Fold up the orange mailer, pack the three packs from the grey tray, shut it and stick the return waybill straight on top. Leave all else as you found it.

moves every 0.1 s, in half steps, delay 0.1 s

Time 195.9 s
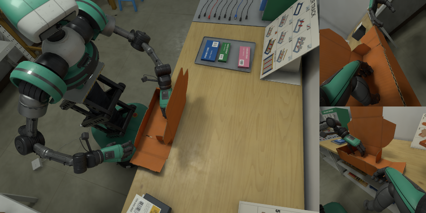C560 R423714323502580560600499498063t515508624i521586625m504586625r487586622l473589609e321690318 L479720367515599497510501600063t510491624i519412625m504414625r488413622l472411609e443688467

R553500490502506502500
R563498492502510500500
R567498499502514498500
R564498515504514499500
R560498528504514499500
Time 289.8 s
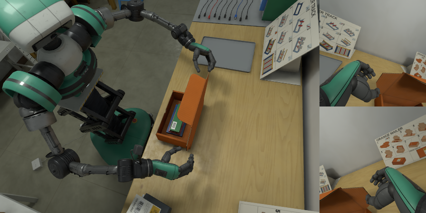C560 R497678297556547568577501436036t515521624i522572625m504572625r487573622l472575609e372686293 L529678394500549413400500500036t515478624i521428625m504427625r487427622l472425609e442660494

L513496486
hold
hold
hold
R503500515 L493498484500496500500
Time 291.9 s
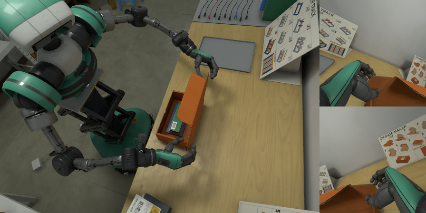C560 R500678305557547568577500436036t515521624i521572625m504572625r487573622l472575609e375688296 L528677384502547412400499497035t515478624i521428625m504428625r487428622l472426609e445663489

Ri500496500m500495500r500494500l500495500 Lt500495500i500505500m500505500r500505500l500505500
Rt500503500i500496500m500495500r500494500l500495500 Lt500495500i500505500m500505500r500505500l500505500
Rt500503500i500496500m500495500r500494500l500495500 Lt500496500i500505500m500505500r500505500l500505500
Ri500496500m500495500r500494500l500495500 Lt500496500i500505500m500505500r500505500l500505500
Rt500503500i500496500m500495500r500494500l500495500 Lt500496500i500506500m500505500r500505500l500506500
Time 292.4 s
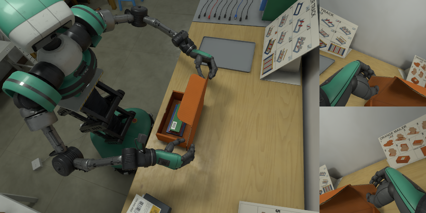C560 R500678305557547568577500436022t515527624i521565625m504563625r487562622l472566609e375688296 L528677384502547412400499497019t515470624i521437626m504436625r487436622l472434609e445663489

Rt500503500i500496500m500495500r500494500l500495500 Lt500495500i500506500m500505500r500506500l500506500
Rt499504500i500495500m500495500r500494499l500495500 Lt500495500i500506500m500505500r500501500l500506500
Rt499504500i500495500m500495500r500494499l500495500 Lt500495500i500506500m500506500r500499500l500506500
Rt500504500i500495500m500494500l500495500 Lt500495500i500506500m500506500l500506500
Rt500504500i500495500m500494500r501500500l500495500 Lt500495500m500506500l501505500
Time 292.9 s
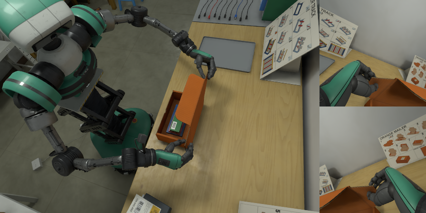C560 R500678305557547568577500436010t515532624i521558625m504556626r487554622l472558609e375688296 L528677384502547412400499497004t515464625i521446626m504444626r487439622l472443610e445663489

Rt500499500i500495500l500496500 Lt500495498i500503498m500502498r500502499l501505500
Ri500495500 Lt501488495i499506497m501503497
Rt501505499i500498499m500498499r500499499l500496500 Lt502481492i499509496m501504497r500503499
Rt501514497i500496498m500497498r500498499 Lt502481492i499509496m501506497
Rt502520493i499494496m501495497r500498499 L500498502t502482493i499510496l500501500
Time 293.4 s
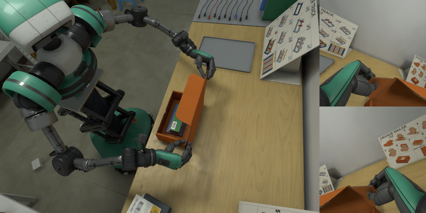C560 R500678305557547568577500436003t515533624i521551625m504551626r488554622l472551610e375688296 L527678384502547412400500497000t515461624i521448625m504445625r487441621l473449610e445663489

Rt502519494i499494497m501494497r500497499 Lm500507497
R496500499500506500500i500493497m501492496l500499500 L496500501500492500500
R491500502500516500500r501496498 L491500502500480500500m500506497
R486500508500526502500 L483500503500472500500
R482500511500534502500m500492496 L479500504500470500500
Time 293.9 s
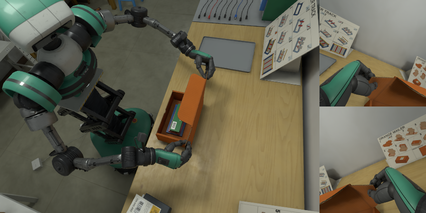C560 R499678306561547564572500431000t515537624i522550624m505551626r488554621l472549609e373690297 L527678384510547412401500489000t515461624i520448625m504446625r487441621l473450610e444666489

R479500516500536500500t501517493r500497499 L475500503500472500500
R476500520500532500500 L471498501500474500500
R477500524500528500500 L468498496500474500500
R478500530502526500500t502517494i499494498r501495498 L465498489500474500500e497524483
R483500537502526500500 L465498483500474500500r501503499
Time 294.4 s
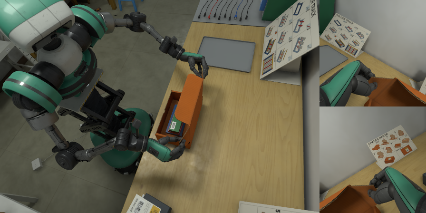C560 R494678309576547545551500414000t515537623i522550624m504551626r487555622l472549609e370699307 L521677385530547417406500465000t514460624i520448625m504445625r487440621l473450610e441673487

R486500540502526500500 L464498477500476500500
R492500539500526502500i498492496r500499499e516518546 L467500473500476500500
R497502538500522502500 L473500472500480500500
R501502529500516500500 L480500476500486502500
R502502519m500495498r500501501 L489500484500494502500t503485494i500512495
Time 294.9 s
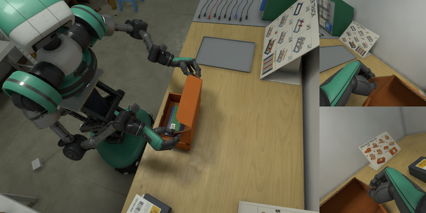C560 R491677316584547527530500405000t516537624i520551624m504549625r488551620l472549609e373703318 L515677382547547426416500446000t515459623i520447626m504446625r488443621l473450610e441680479

hold
hold
L497498493
R502502509t500513495i500493497m501496498 L495498493500502500500t501488496i499509497m500504499
R496502511502500502500t500504498i500498499m500499499 L484498489500494500500t500496499i499503499m500501500
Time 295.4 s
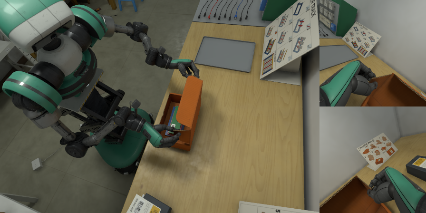C560 R491677316585547524528500404000t516537624i520552624m504550625r488552621l472549609e373703319 L514677381549547427417500444000t516460624i522447626m504446625r488443621l473450610e442680478

R491502515500504502500t500499500i500501500m500501500r500501500l500501500 L471498482500488500500t500501500i500499500m500499500r500499500l500499500
R493500515500506500500t500499500i500501500m500501500r500502500l500502500 L468498477t500501500r500498500l500498500
R500500512500506500500t500498500i500501500m500502500r500503500l500503500 L474500477502496500500t500502499i500499499m500498499r500497500l500497500
R506500511500504500500t500498500i500501500m500502500r500503500l500503500 L481500474502492500500t500503499i500499499m500498499r500497500l500497500
R510502512500506502500t500496500i500503499m500503499r500504500l500504500 L485500471500484500500t500504500i500498499m500496500r500496500l500496500
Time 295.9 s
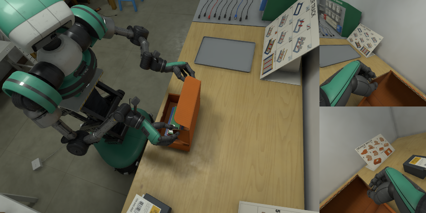C560 R490677318586547520522500402005t516534624i520556625m504553625r488555621l473552609e374704322 L509677377555547431422500437005t515462623i522442626m504443625r488440621l473447610e442684471

R514502513500508502500t500497500e521496508 L488500467500478500500t500502500i500499499m500496500r500499500
R513502515500512502500t500499500e524494505 L492500466502478500500r500501500
R513502517500510500500t500502500i499500500e521492498 L494500468502484500500m500499500r500503500
R511502516t500502500i499499500e515492495 L497498473502492500500m500501500
Rm500500501e509494494 Li500504499
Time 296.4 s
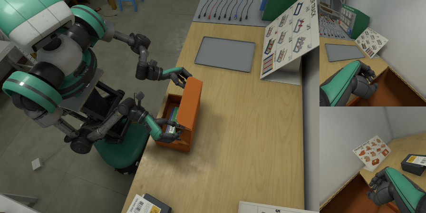C560 R492677321588547512514500401009t516533624i519559624m504556625r488558621l473555609e378703323 L507677371566547441434500425010t516464623i522438626m504440625r488441621l473444610e444687457

Ri500498500 Li500505499
Rm500499500 L499500494500502500500
Ri500497500 Li500506499
Ri500497499
Ri500496499 L499500496i499506499
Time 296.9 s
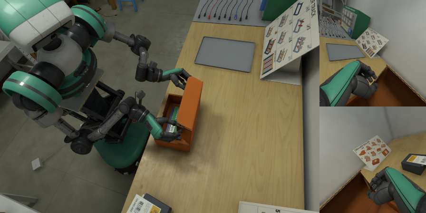C560 R492677321588547513514500401009t516533624i519559625m504556625r488558621l473555609e378703322 L507677371566547441434499425009t516464623i522440626m504440625r488441621l473444610e444687456

Ri501496499
Rt499501500i502499500r499500501 Lt499503501r500500501l500503500
Rt499506499i502498500m500499500r499495501 Li500503499m500504501r499503501
Rt500507498i501497499
R502500502500500500500m501498499 Li500502499m500505500r500505500
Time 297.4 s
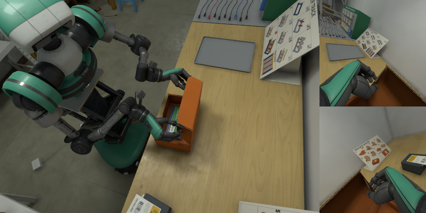C560 R492677321587547513514500401007t516535624i521560626m504556625r487554622l473555609e378703322 L507677371566547441434499425010t515467624i521440626m504443626r487443622l473447610e444687456

Ri499494498 Lm500506500r500505500
Rt500505499m501496498 Lt500498500i499504499m500501500r500505500
Rt500506498i499493498 Lt501493499i499506499m501501499
Rt500507498m500495498 Lt501492498i500506498
Lt501493498i500507498m500503498
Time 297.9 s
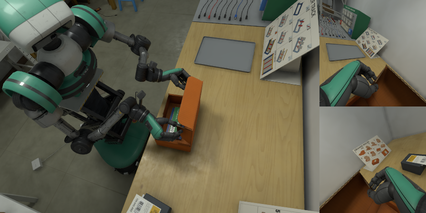C560 R492677321588547512514500401006t517537623i520559625m504556625r487553622l473555609e378703322 L507677371566547442434500425008t515465624i521441626m504445626r487449622l473447610e444687456

R500498498t500507498 L497500493t500493498i500508497m500504498
R497500495500496500500 L492502488500500500500t500493498
R488504498500496498500 L483504491500500498500t501492498i499509497
R478510506499498496500 L472510497501502496500t501492497m500504498e495504507
R467516512497498493500 L463516503499504494500e490506520
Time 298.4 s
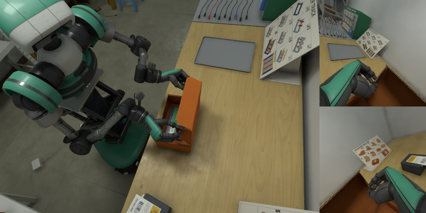C560 R491678320588546513514500401005t516537623i520559625m504556625r487553622l473555609e377703322 L506677370568546443435500424006t515464624i521441626m504445625r487449622l473447610e443688455

R460524517498498491500 L456524508498504491500i500510497e483512525
R456532518498498491500 L451532509498502491500e478516528
R456538518498498491500 L452538507498502491500
R458542516496498489500t502506498i500493497 L456544506498504491500
R462548517498498489500e431506501 L458550506498504491500
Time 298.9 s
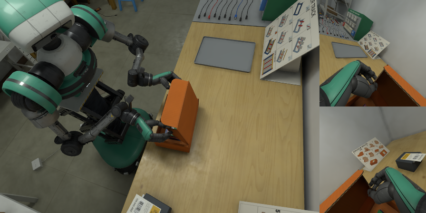C560 R480685323592539511514496401004t516538623i520559625m504554625r487553622l473555609e360707322 L495684374572538441435504424004t515463623i522441626m504446625r487449622l473447610e438691463

R466550516498498489500e437504500 L462552505498504491500
R471548513498498491500e445502501 L469552502500504492500
R482534509 L482538500501502494500
R493514507498498498500 L493518497500502498500
Ri500492498m500499500r500499500l500499500
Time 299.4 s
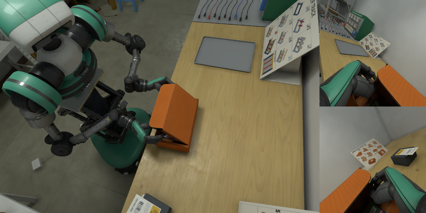C560 R474694325594533511514493401002t518539623i520559625m504552624r487553622l473555609e349708322 L489693375574532441436507424003t516463623i522442626m504447624r487449622l473447610e434694466

R502502502t499505499
L499506496
R499504494500492502500 L498508500504508503500t500497499i499505498m500501500
R492510476498480502500 L496514509506516501500t500499500i500501500m500501500
R488512467496476501500t499506498i500491497m500499500r500498500l500498500 L495514515506522501500t500501500i500499500m500499500r500499500l500499500
R491506474498482500500t500507498m500498500 L497512514504518501500t500502500i500498500m500498500r500498500l500498500
